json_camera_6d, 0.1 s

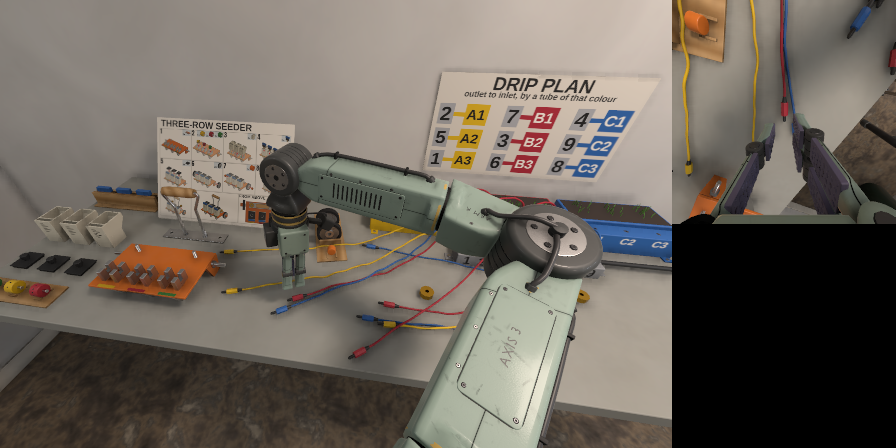R -94 108 617, -7 80 60, 33 58 -74, 22. Base. Head 9 38. Camera 549, 0 -79 -62
{"arm": {"position": [-0.094, 0.108, 0.617], "rotation": [0.941, -0.149, 0.303, 0.332, 0.581, -0.743], "gripper": 0.022}, "base": [0.000, 0.000, 0.000], "head": [0.159, 0.665]}

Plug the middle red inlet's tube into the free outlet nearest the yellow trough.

{"arm": {"position": [-0.083, 0.116, 0.629], "rotation": [0.941, -0.150, 0.302, 0.331, 0.582, -0.743], "gripper": 0.022}, "base": [0.000, 0.000, 0.000], "head": [0.159, 0.665]}
